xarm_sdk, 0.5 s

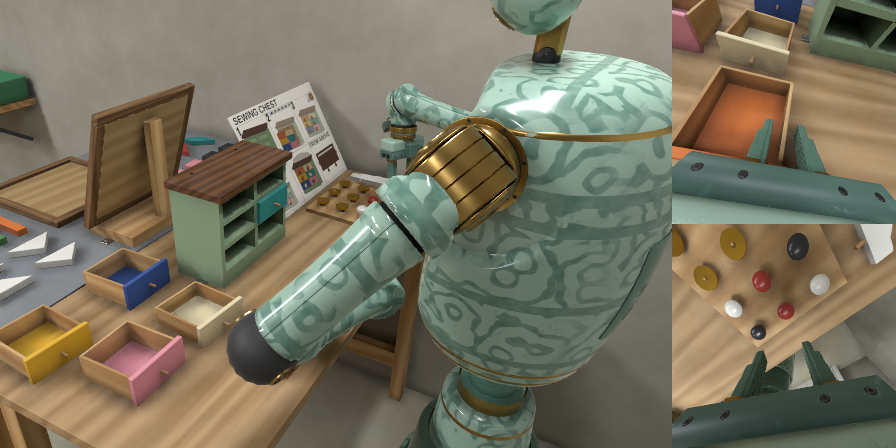R 429 -368 118, -12 7 -99, -31 -95 -3, 50. L 344 154 30, 74 8 -66, 11 -99 0, 30. Base. Camera -166 798 716, 49 -72 -49, -81 -59 5
right.set_servo_cartesian([428.9, -367.5, 117.7, -178.1, 7.6, -17.6])
right.set_gripper_position(386)
left.set_servo_cartesian([344.2, 154.1, 29.7, -179.9, -48.4, 6.0])
left.set_gripper_position(236)
base.move(0.0, 0.0, 0.0)

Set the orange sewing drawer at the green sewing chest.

right.set_servo_cartesian([429.0, -367.6, 117.6, -178.1, 7.7, -17.6])
left.set_servo_cartesian([344.0, 154.5, 30.2, -179.8, -48.4, 5.5])
left.set_gripper_position(4)
base.move(0.0, 0.1, 0.0)
